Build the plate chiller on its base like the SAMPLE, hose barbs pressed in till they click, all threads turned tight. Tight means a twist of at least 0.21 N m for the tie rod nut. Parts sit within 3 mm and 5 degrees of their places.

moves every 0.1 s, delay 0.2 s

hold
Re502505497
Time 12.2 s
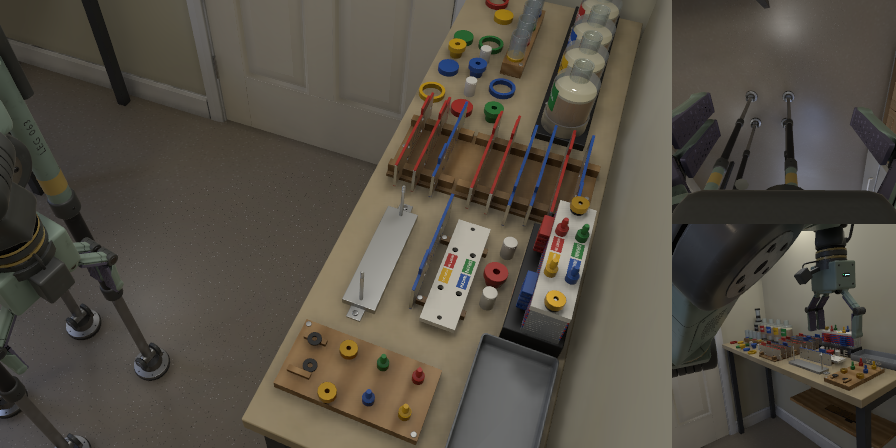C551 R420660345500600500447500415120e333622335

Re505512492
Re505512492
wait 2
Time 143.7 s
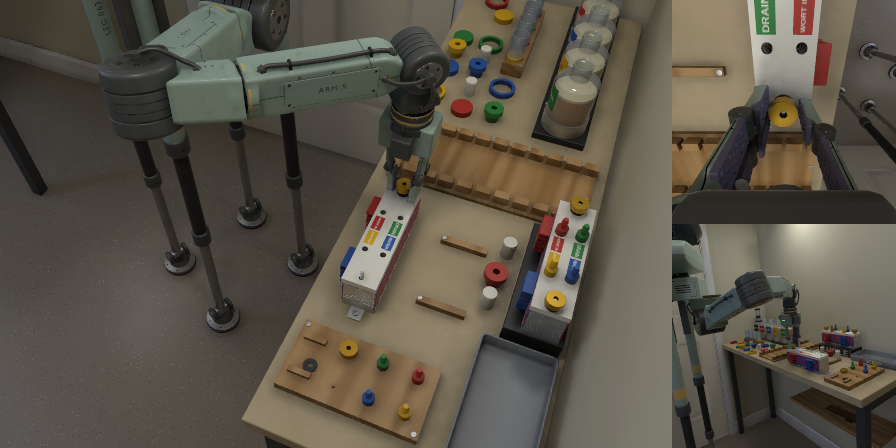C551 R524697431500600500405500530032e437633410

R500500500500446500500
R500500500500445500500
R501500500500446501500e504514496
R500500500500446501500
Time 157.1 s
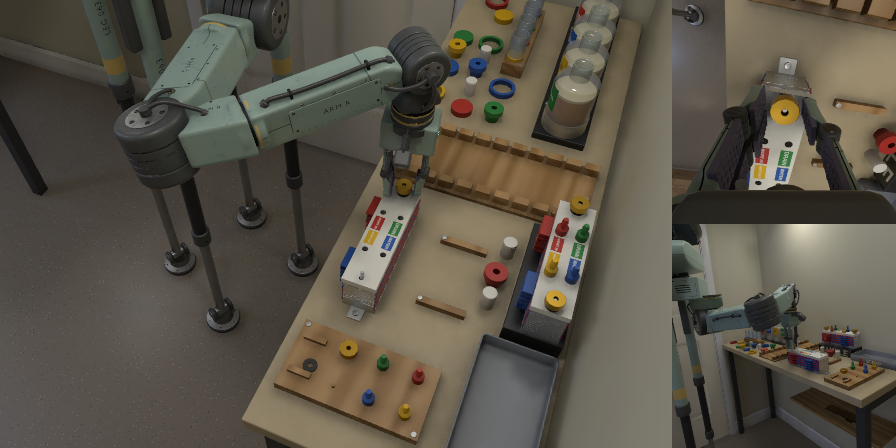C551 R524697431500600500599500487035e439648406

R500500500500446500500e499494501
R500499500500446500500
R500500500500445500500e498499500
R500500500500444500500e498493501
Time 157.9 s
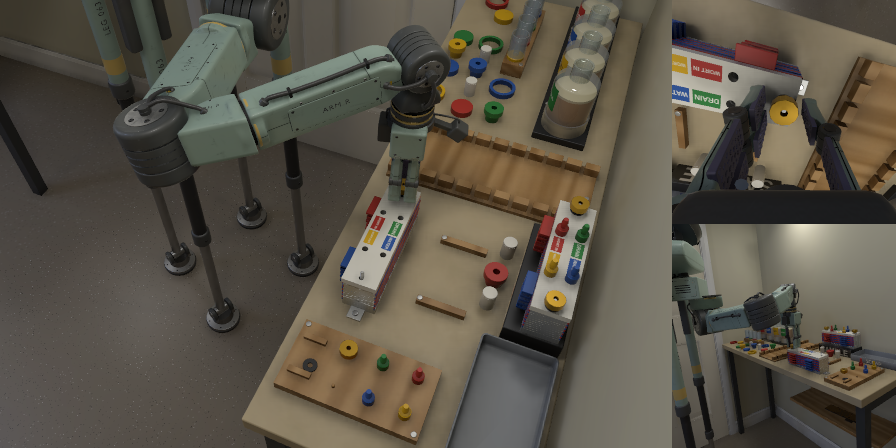C551 R524696431500600500508500600035e439649406

R500500500500555500500e497482503
R500500499500556500500
R500499499500556500500e497483504
R499499499500555500500
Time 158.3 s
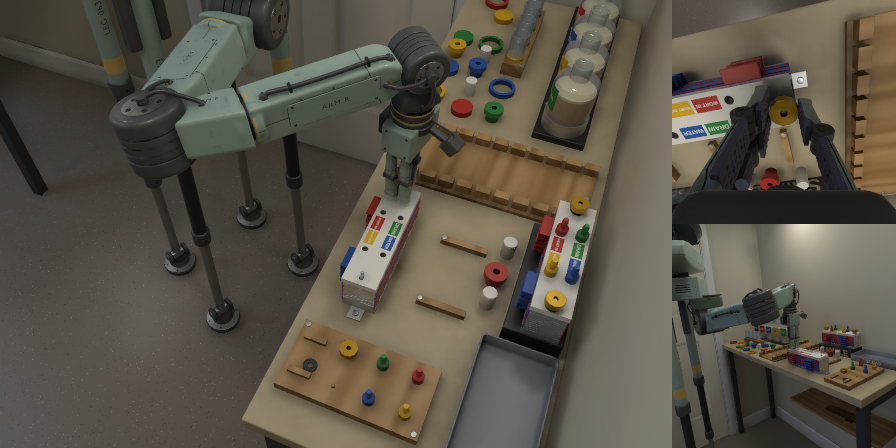C551 R525697432500600500566500576026e438644407

R499499500499555500500e498481505
R499499500499554500500e498479506
R499499500500556500500
R499499500500556500500e500479507
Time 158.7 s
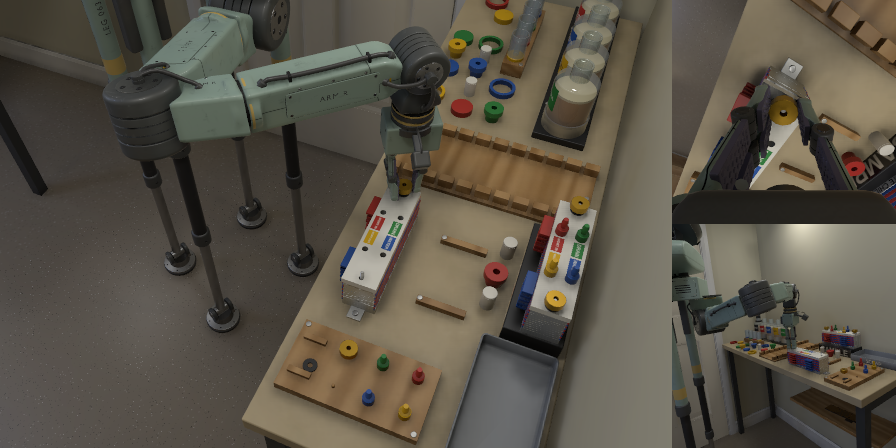C551 R525697432500600500600500502025e437637409

R499499500500555500500e500488504
R499499500500554500500e500497501
R499499500500555500500
R499499500500555500500e500500500
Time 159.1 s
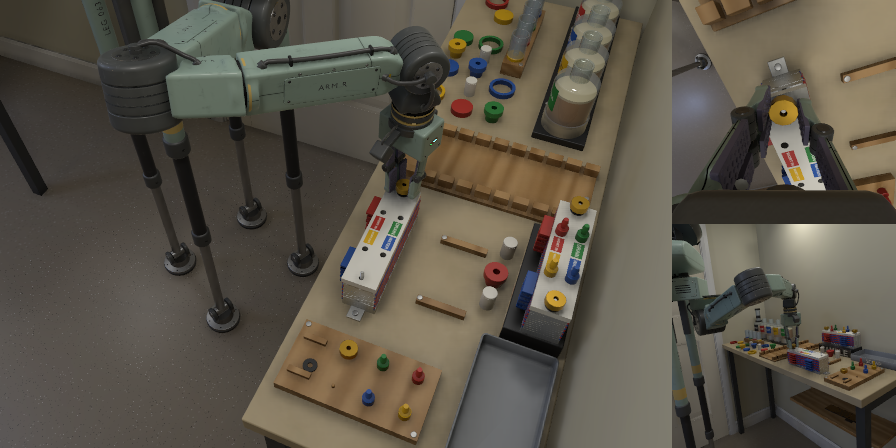C551 R525697431500600500568500427025e437630411

R499499500500556500500
R499499500500556500500e499501500
R499499501500556500500e499502499
R499499501500555500500
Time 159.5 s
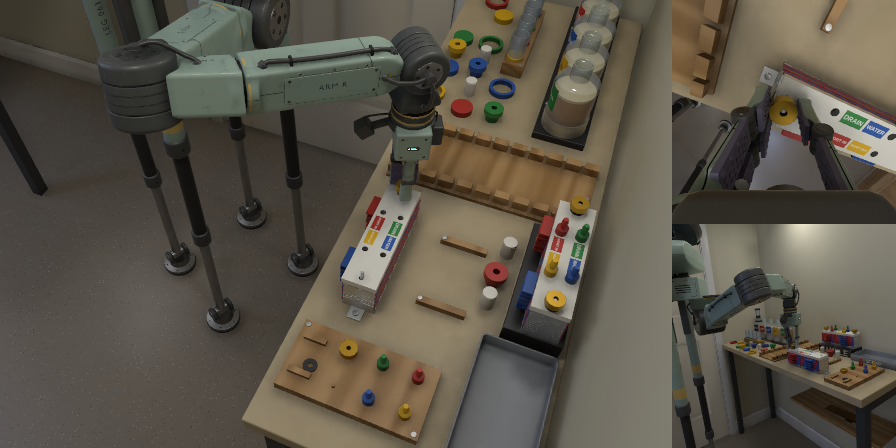C551 R525697431500600500492500400025e437629411

R499499501500554500500e500502499
R499499501500554500500
R499499500500555500500e500504499
R499499500500555500500
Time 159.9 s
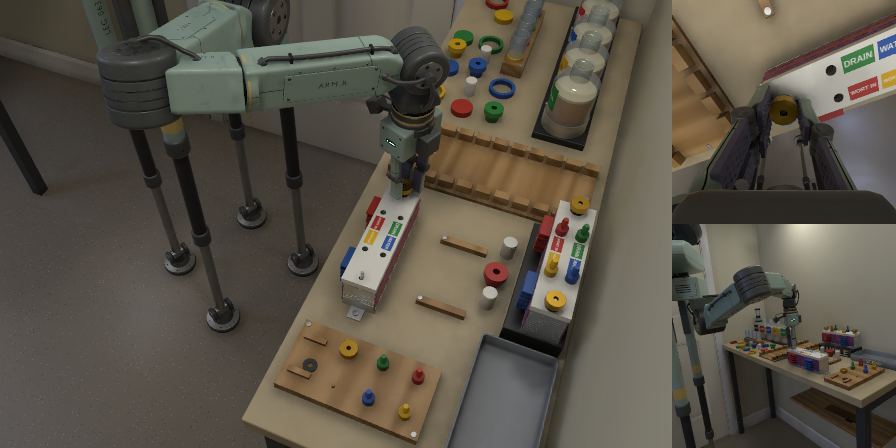C551 R525697431500600499421500439025e437629411

R500499500500555500500e500502499
R500498500500555500500e501502499
R500498500500552500500
R500498500500532500500
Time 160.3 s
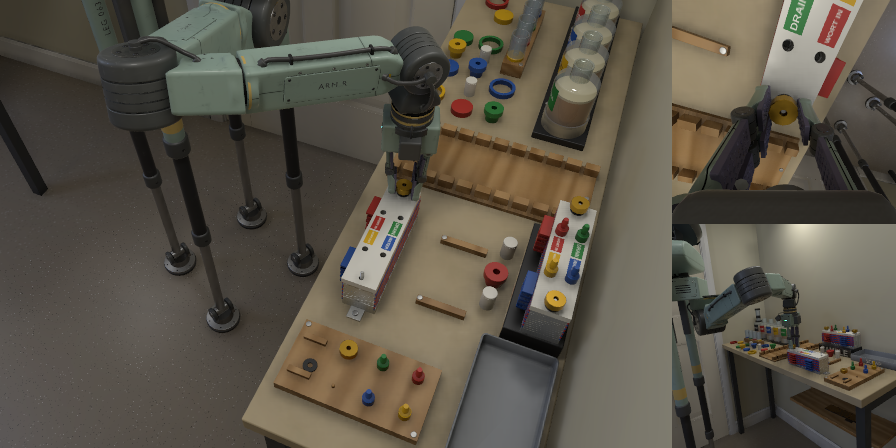C551 R525697431500600500402500518025e437630411

hold
R500498500500502500500
hold
hold
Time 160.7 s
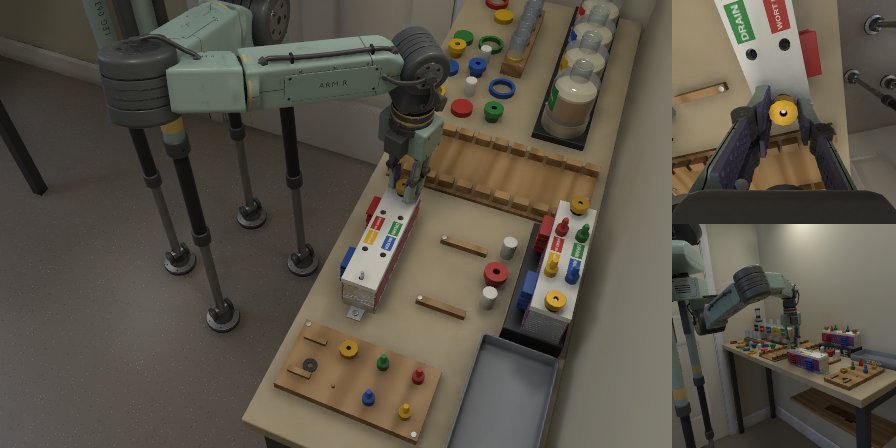C551 R525697431500600500422500563025e437628412

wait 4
R500497500
hold
hold
R500497500500477500510
R500497500500453500500e499517494
R500497500500445500500
